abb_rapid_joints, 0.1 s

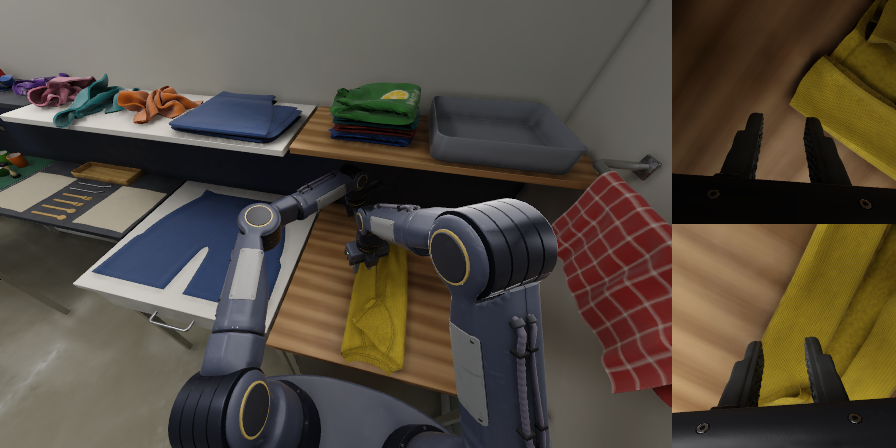R joints -46 52 -22 88 2 47 -4, 475 48 851, 7 7 -100, 55 -84 -2, 32. L joints 11 76 60 48 -72 78 -26, 675 85 830, 12 -17 -98, -84 -54 -1, 32. Torso joints 453. Base. Head 14 46. Camera 52 21 1468, 67 17 -72, 25 -97 0
T_ROB_R: MoveAbsJ [-45.8,51.9,-21.7,88.4,1.6,46.7,-3.7], vmax, fine, tool0;
T_ROB_R: g_MoveTo 32.0;
T_ROB_L: MoveAbsJ [11.2,76.5,60.4,48.3,-72.4,77.8,-25.6], vmax, fine, tool0;
T_ROB_L: g_MoveTo 32.0;
Set_torso [453.2];
Set_base [0.0,0.0,0.0];
Set_head [14.4,45.7];

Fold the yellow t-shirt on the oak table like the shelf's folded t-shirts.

T_ROB_R: MoveAbsJ [-42.2,51.2,-20.1,88.0,1.2,46.7,-8.8], vmax, fine, tool0;
T_ROB_L: MoveAbsJ [10.4,77.9,61.0,46.2,-71.6,78.4,-33.9], vmax, fine, tool0;
Set_base [0.1,-0.1,0.0];
Set_head [14.2,45.8];
